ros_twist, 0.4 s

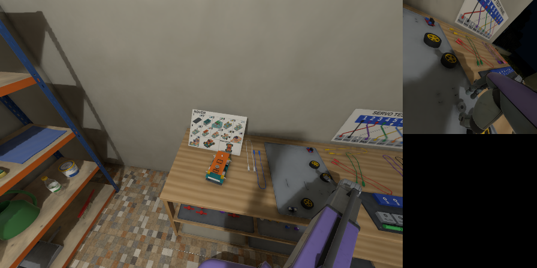R 575 -509 849, 0 0 -100, 54 -84 0, 39, tips 15 21 122, 24 75 123, 6 74 123, -9 31 78, -18 32 70. Base. Camera 39 183 1680, 75 13 -65, 17 -99 0

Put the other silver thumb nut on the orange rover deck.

twist: {linear: {x: 0.003, y: 0.002, z: 0.001}, angular: {x: 0.00, y: 0.00, z: 0.00}}
gripper: {position: 0.039}
thumb: {thumb_x: 0.000, thumb_y: 0.000, thumb_z: 0.000}
index: {index_x: 0.000, index_y: 0.000, index_z: 0.000}
middle: {middle_x: 0.000, middle_y: 0.000, middle_z: 0.000}
ring: {ring_x: 0.000, ring_y: 0.000, ring_z: 0.000}
little: {little_x: 0.000, little_y: 0.000, little_z: 0.000}
cmd_vel: {linear: {x: 0.000, y: 0.000}, angular: {z: 0.000}}
